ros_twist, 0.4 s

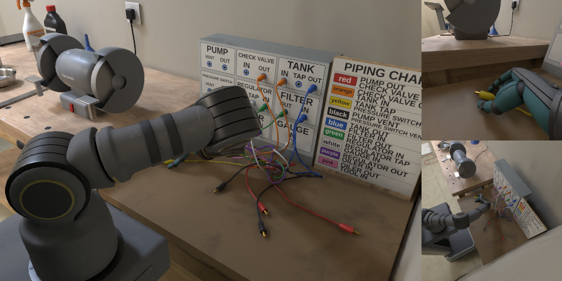R 453 155 11, -49 52 -70, 65 75 9, 15, tips 16 20 105, 13 60 106, 5 36 62. Base. Camera -118 -407 550, 69 51 -51, 59 -81 -1

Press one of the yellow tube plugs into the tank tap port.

twist: {linear: {x: 0.000, y: -0.001, z: 0.001}, angular: {x: -0.01, y: 0.01, z: 0.00}}
gripper: {position: 0.005}
thumb: {thumb_x: 0.004, thumb_y: 0.015, thumb_z: 0.000}
index: {index_x: 0.000, index_y: -0.019, index_z: 0.000}
middle: {middle_x: 0.000, middle_y: 0.000, middle_z: 0.000}
cmd_vel: {linear: {x: 0.000, y: 0.000}, angular: {z: 0.000}}
